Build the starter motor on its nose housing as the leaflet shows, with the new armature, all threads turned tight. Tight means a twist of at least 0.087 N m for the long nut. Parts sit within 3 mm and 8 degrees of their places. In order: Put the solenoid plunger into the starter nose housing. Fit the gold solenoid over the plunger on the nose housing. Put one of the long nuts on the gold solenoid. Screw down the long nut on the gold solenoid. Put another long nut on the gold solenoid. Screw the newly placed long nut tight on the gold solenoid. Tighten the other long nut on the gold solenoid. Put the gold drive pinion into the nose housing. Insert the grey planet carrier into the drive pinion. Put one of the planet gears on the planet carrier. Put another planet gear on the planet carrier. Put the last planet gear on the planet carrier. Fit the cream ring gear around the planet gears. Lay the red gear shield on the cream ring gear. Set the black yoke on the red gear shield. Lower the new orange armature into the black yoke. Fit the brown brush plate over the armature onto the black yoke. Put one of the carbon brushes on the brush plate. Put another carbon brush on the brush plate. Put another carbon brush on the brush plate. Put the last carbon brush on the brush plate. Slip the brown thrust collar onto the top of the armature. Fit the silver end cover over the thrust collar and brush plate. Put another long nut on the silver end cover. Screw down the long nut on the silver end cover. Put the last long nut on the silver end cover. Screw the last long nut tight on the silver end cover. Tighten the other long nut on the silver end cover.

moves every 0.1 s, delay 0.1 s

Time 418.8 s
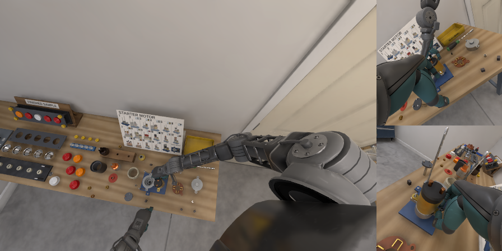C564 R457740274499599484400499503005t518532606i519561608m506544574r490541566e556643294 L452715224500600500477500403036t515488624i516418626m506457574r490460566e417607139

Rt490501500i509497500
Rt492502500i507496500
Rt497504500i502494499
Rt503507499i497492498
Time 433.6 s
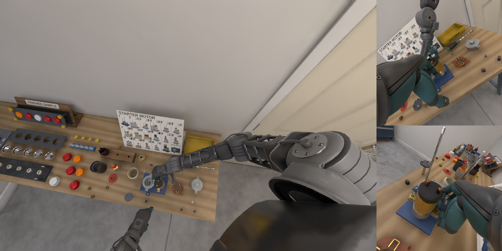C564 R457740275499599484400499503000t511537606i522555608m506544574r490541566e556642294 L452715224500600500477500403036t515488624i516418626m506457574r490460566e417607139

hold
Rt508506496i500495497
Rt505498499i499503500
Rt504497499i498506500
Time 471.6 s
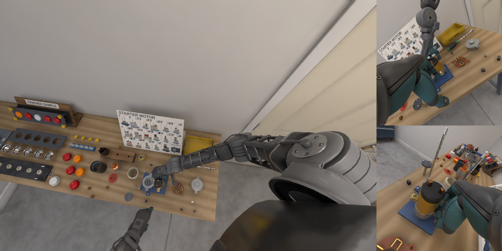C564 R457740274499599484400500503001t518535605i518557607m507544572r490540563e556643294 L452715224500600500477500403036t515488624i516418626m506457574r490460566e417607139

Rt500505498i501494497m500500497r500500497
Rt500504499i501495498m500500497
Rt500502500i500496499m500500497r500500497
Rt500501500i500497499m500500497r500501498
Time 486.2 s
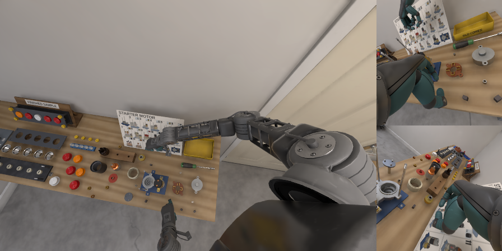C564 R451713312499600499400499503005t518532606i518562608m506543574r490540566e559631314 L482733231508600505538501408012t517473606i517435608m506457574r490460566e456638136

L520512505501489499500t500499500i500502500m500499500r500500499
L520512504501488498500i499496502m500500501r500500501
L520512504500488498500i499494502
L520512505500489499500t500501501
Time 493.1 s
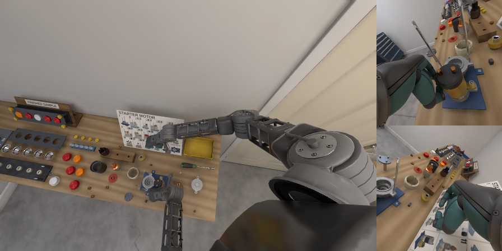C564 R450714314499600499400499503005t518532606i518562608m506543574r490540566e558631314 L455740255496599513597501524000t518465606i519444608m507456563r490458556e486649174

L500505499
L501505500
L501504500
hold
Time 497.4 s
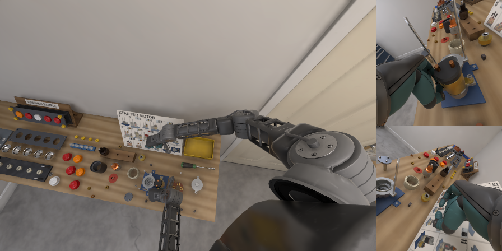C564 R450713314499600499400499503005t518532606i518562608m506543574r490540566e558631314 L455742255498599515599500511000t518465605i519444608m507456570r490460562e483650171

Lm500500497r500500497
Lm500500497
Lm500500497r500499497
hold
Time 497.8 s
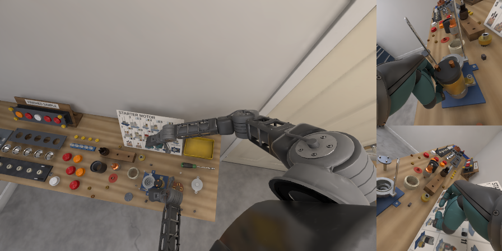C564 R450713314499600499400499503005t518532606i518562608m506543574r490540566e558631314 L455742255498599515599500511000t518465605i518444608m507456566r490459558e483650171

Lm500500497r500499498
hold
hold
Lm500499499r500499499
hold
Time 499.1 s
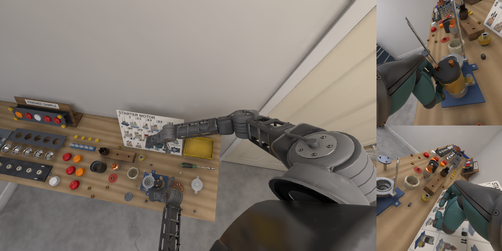C564 R450713314499600499400499503005t518532606i518562608m506543574r490540566e558631314 L456742255499599515599500511004t518466605i519439608m507455565r490458558e483650171

Lm500501502r500500502
Lt501499500i500501500r500500502
Lt500497499i500504499m500500502
Lt500494498i501508498
Lt500491497i501510497r500500501
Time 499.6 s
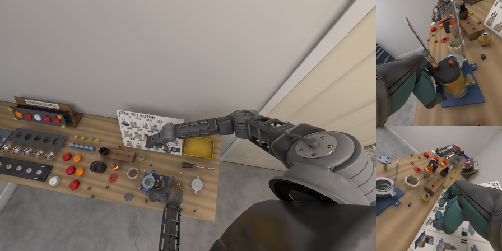C564 R450713314499600499400499503005t518532606i518562608m506543574r490540566e558631314 L456742255498599515599500511001t519465604i519442607m507456568r490459561e483650171

Lt499493498i502509497
hold
Lt499493497m500500501
Lt498492497
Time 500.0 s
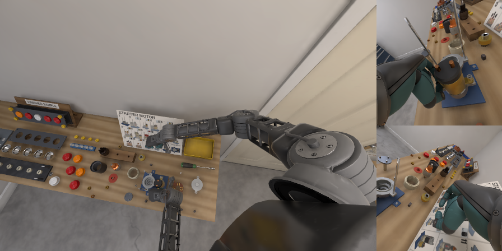C564 R450714314499600499400499503005t518532606i518562608m506543574r490540566e558631314 L456742255498599515599500511000t517464605i520443608m507456569r490459561e483650171

Li501509496
Lt498492497
Lt499491496
Li500510495
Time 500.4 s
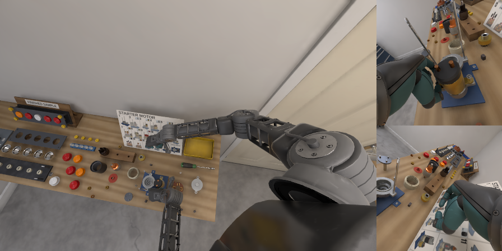C564 R450714314499600499400499503005t518532606i518562608m506543574r490540566e558631314 L456742255498599515599500511000t514463606i522444609m507456569r490459561e483650171

Lt500491497r500500501
Lt497499500i502502499
Lt496502500i502498499
Lt496503500i502497499
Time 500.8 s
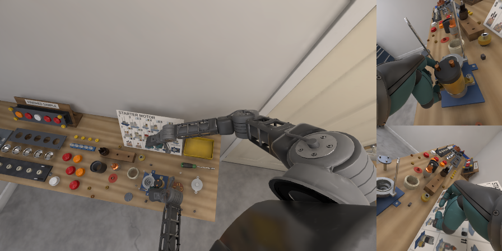C564 R450713314499600499400499503005t518532606i518562608m506543574r490540566e558631314 L456742255498599515599500511000t510462605i526445608m507456569r490459562e483650171

Lt499503500i500496500
Lt504503500i496496500
Lt509503500i493496500
Lt509502500i492497500
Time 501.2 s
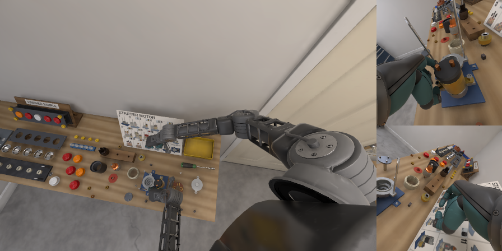C564 R450713314499600499400499503005t518532606i518562608m506543574r490540566e558631314 L456742255498599515599500511003t513466605i523440608m507456569r490458562e483650171

Lt506499500i495501500
Lt503496499i499506499
Lt501492497i502510497
Lt499492497i502510496
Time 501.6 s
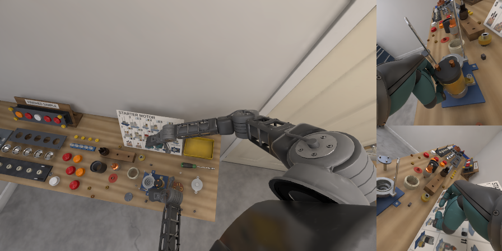C564 R450713314499600499400499503005t518532606i518562608m506543574r490540566e558631314 L456742255498599515599500511000t519464605i519443608m507456569r490458562e483650171

hold
Lt498493497
Lt498493497
Lt498492497i502509496
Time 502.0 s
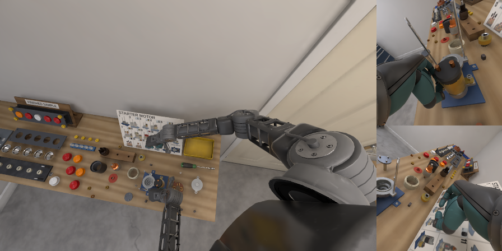C564 R450713314499600499400499503005t518532606i518562608m506543574r490540566e558631314 L456742255498599515599500511000t517464605i519443608m507456569r490458562e483650171

hold
Lt499491497
Li500509495
Lt500491497i500509495
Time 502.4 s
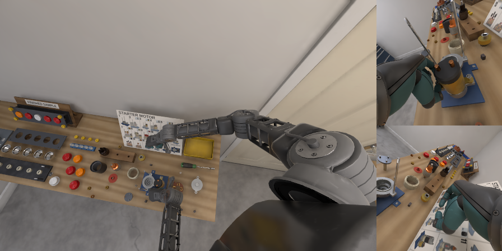C564 R450713314499600499400499503005t518532606i518562608m506543574r490540566e558631314 L456742255499599515599500511000t514462605i522444609m507456569r490458562e483650171

Lt497499500i503503499
Lt496501500i503500499
Lt495503500i503498499
Lt498503500i502497500
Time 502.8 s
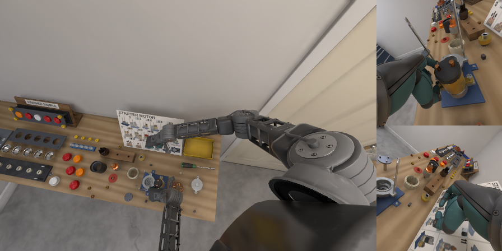C564 R450714314499600499400499503005t518532606i518562608m506543574r490540566e558631314 L456742255498599515599500511000t509463605i527444608m507456569r490458562e483650171

Lt503503500i498496500
Lt507503500i493496500
Lt509502500i491497500
Lt507500500i494499500
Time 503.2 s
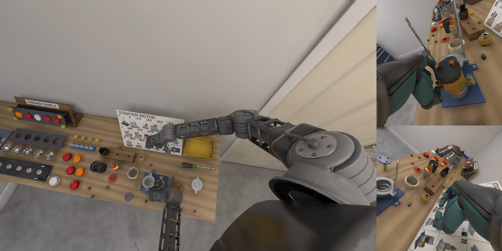C564 R450713314499600499400499503005t518532606i518562608m506543574r490540566e558631314 L456742255498599515599500511004t515467605i521439608m507456569r490458562e483650171

Lt504497499i498504499
Lt501493498i501509498
Lt500491497i501510497
Lt498493497i501509496
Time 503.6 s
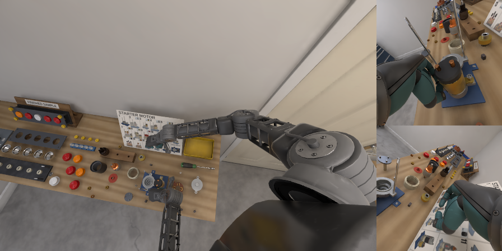C564 R450713314499600499400499503005t518532606i518562608m506543574r490540566e558631314 L456742255498599515599500511000t518464605i519443608m507456569r490458562e483650171

Lt499493497
Lt499493497i502509496
Lt499492497
Li503509495
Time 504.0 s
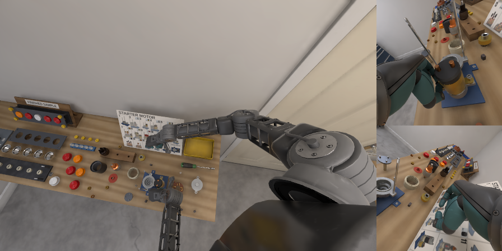C564 R450713314499600499400499503005t518532606i518562608m506543574r490540566e558631314 L455742255498599515599500511000t516464606i519443609m507456569r490458562e483650171

Lt498491496
hold
Li499509495
Lt500491497
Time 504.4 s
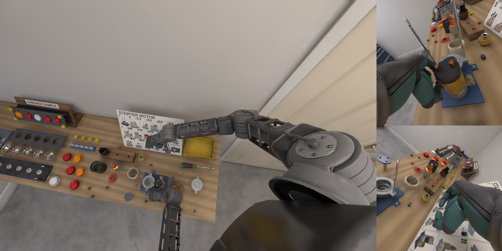C564 R450713314499600499400499503005t518532606i518562608m506543574r490540566e558631314 L456742255498599515599500511000t513463605i523444609m507456569r490458562e483650171

Lt497500500i503502499
Lt495502500i505500499
Li505498499
Lt500503500i500497500
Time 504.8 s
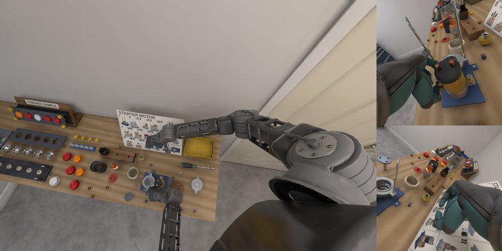C564 R450714314499600499400499503005t518532606i518562608m506543574r490540566e558631314 L456742255498599515599500511000t509464605i527444608m507456569r490458562e483650171

Lt505503500i495496500
Lt509503500i492496500
Lt509502500i493498500
Lt505499499i496502499
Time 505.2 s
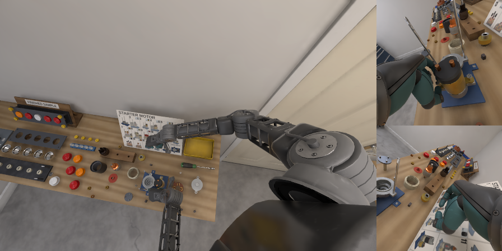C564 R450713314499600499400499503005t518532606i518562608m506543574r490540566e558631314 L456742255498599515599500511004t517467605i520439608m507456569r490458562e483650171

Lt502495498i499507498
Lt500491497i501510497
Lt499492498i502510497
hold
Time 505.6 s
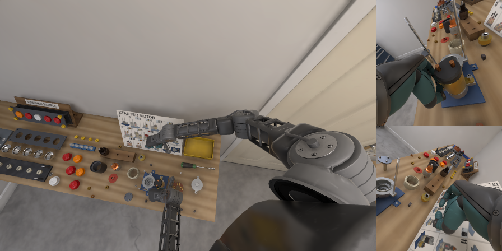C564 R450713314499600499400499503005t518532606i518562608m506543574r490540566e558631314 L456742255498599515599500511000t518465605i519443608m507456569r490458562e483650171

Lt499492497
Lt499492497
hold
Lt499491496i502509495
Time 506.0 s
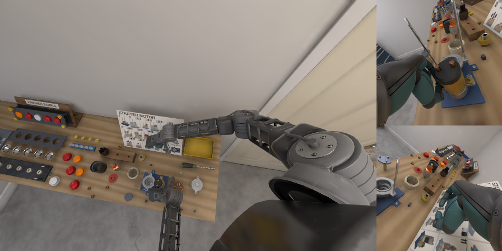C564 R450713314499600499400499503005t518532606i518562608m506543574r490540566e558631314 L455742255498599515599500511000t515464606i519443609m507456569r490458562e483650171

hold
Lt499491497
Lt500491497i499509496
Lt497499500i502502499
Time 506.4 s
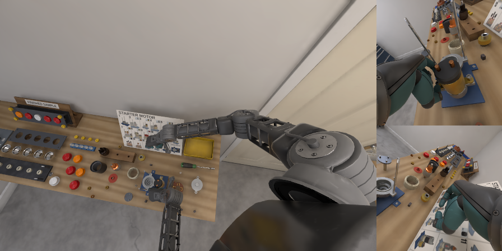C564 R450713314499600499400499503005t518532606i518562608m506543574r490540566e558631314 L456742255498599515599500511000t512462605i523444609m507456569r490458562e483650171

Lt496502500i504500499
Lt496502500i504498499
Lt499503500i501497500
Lt504503500i497496500
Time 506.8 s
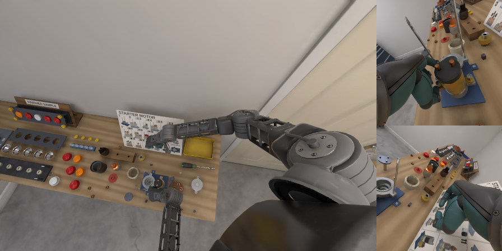C564 R450713314499600499400499503005t518532606i518562608m506543574r490540566e558631314 L456742255499599515599500511000t508464605i527443608m507456569r490458562e483650171

Lt508503500i493496500
Lt509502500i492497500
Lt506500499i494500499
Lt503497499i498505499
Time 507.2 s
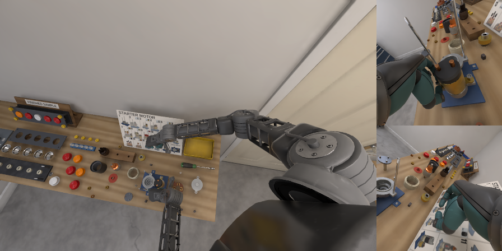C564 R450713314499600499400499503005t518532606i518562608m506543574r490540566e558631314 L456742255498599515599500511004t518467605i519439608m507456569r490458562e483650171

Lt501493498i501510498
Lt501491498i502510497
Lt499492497i502509496
Lt498492497
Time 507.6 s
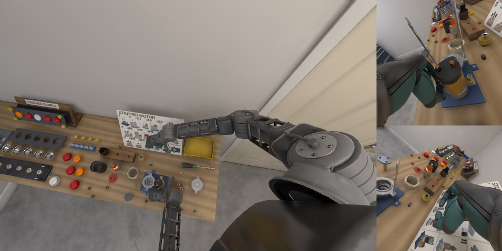C564 R450714314499600499400499503005t518532606i518562608m506543574r490540566e558631314 L456742255498599515599500511000t518464606i519443609m507456569r490458562e483650171

hold
Lt499492497
Li501509496
Lt499492497i502510496
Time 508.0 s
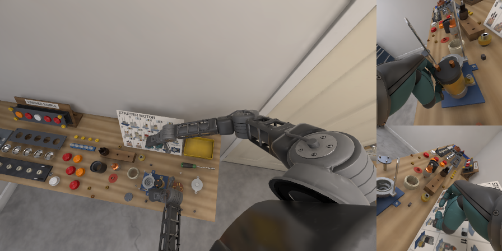C564 R450713314499600499400499503005t518532606i518562608m506543574r490540566e558631314 L456742255498599515599500511000t515463606i520443609m507456569r490458562e483650171

Lt500491497
Lt500491496
Li498509495
Lt497500500i502500499
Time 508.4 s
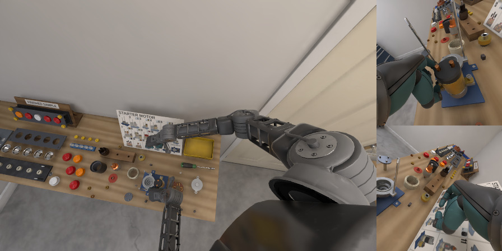C564 R450714314499600499400499503005t518532606i518562608m506543574r490540566e558631314 L456742255498599515599500511000t512462605i524445609m507456569r490458562e483650171

Lt496502500i504498499
Li503497499
Lt501503500i499496500
Lt506503500i494496500
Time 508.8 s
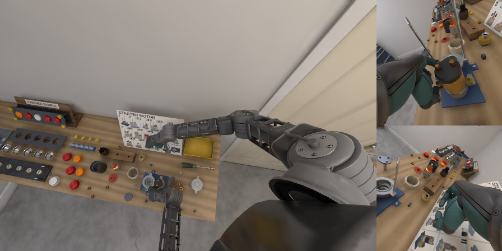C564 R450713314499600499400499503005t518532606i518562608m506543574r490540566e558631314 L456742255498599515599500511000t509464605i527442608m507456569r490458562e483650171

Lt509503500i491497500
Lt508502499i493499499
Lt504498499i497503499
Lt501494499i500508498
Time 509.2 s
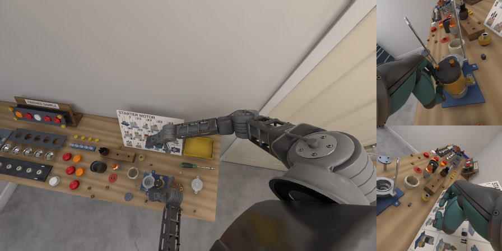C564 R450713314499600499400499503005t518532606i518562608m506543574r490540566e558631314 L456742255498599515599500511003t518466605i518440608m507456569r490458562e483650171

Lt500491498i501510497
Lt499492498i502509497
hold
Lt499493497i502509496
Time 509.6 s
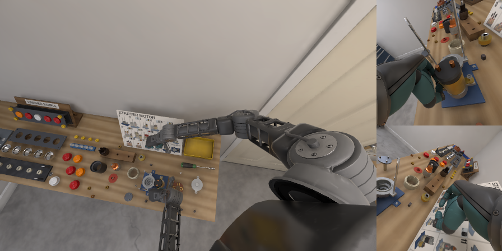C564 R450714314499600499400499503005t518532606i518562608m506543574r490540566e558631314 L456742255498599515599500511000t517464606i519443609m507456569r490458562e483650171

Lt499493496
Lt499492496
Li502509495
Lt499491497
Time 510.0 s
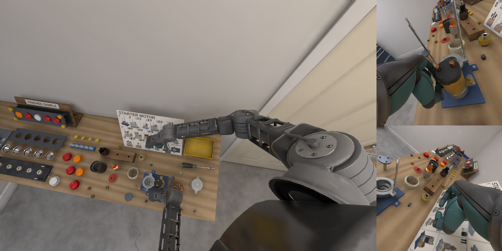C564 R450714314499600499400499503005t518532606i518562608m506543574r490540566e558631314 L456742255498599515599500511000t515463605i521444609m507456569r490458562e483650171

hold
Lt500491497i499509495
Lt497499500i502502499
Lt496502500i503499499
